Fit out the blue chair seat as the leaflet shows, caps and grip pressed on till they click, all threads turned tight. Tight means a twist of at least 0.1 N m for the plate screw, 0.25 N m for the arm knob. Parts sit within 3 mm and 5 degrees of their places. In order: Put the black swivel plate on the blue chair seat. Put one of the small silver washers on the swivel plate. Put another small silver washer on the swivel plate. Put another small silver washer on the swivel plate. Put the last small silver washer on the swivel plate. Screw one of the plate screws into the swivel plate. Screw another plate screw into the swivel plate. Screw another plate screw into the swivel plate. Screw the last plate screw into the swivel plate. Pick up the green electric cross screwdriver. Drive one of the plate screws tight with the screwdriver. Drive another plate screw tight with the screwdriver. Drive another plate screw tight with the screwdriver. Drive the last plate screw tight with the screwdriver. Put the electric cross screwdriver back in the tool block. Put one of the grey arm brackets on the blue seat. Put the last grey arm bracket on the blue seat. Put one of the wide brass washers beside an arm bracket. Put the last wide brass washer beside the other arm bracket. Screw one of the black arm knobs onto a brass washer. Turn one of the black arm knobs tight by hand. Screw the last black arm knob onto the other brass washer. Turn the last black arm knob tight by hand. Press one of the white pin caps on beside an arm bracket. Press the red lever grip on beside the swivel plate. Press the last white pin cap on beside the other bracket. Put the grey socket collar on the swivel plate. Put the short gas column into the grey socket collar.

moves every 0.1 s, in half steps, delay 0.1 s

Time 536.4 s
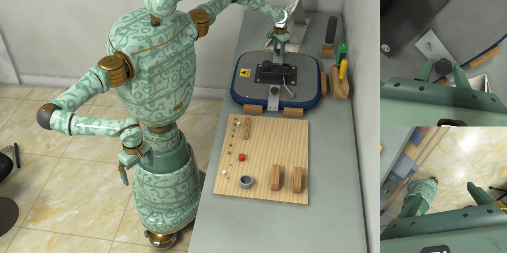C541 R437794522500600500431500428110e367735538 L600824759500600501436500577048e538732756

L498500500498384500500
L500498500500384500500
L500498500500384500500
L500500500498386500500
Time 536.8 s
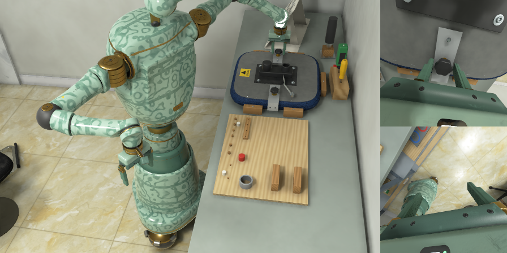C541 R437794522500600500431500428110e366735539 L600823759500600501400500502048e539730754

L500500500498386500500
L500498500500384500500
L500498500500384500500
L500500500500384500500e502494496
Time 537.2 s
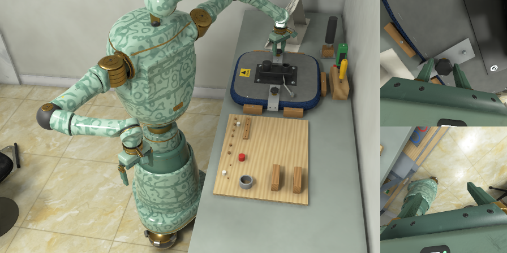C541 R437794522500600500431500428110e367735538 L600823759500600500425500434048e540728753

L500500500498384500500
L498500500498384500500
L498500500500386500500
L500498500500386500500
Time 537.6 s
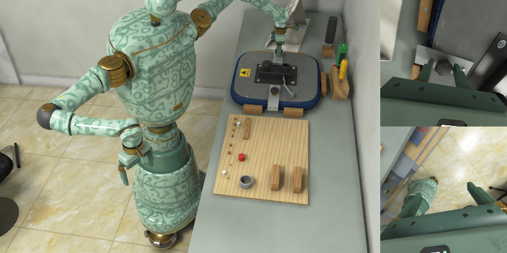C541 R437794522500600500431500428110e366735539 L600824759500600500510500401048e542726752

L500498500500384498500
L500500500500384498500e504496498
L500500500498384500500
L500500500498386500500
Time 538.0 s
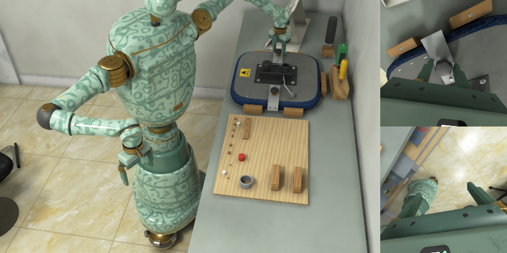C541 R437794522500600500431500428110e367735539 L600824759500600500575500434048e543725752

L500500500498384500500
L500498498500386500500
L500498500500384500500
L500500500500384498500
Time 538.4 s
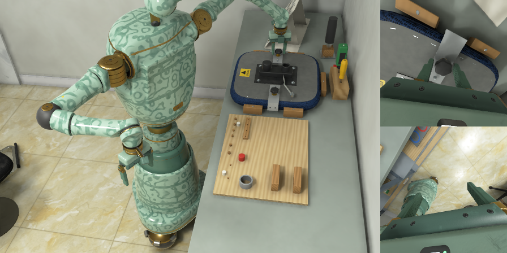C541 R437794522500600500431500428110e367735539 L600824758500600500599500512048e544724750

L500500502500384498500
L500498500498392500500
L500498500498432500500
L498500500500474500500
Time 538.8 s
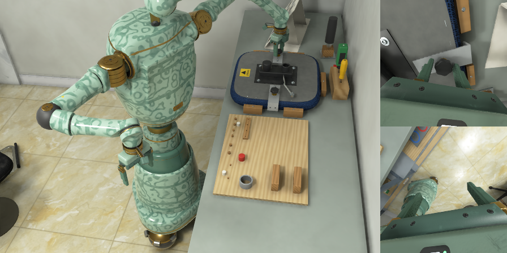C541 R437794522500600500431500428110e367735539 L600824759500600500559500581048e546722749

hold
hold
L500498500500548500460
L500498500500594500460
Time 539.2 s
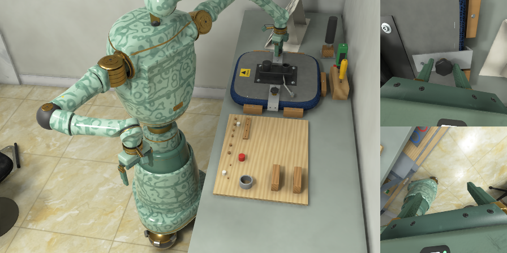C541 R437794522500600500431500428110e367735539 L600824759500600500549500587048e546722748

L500500500500616500461e490514512
L500500500502616500500
L500500500502616500500
L500500502500616500500
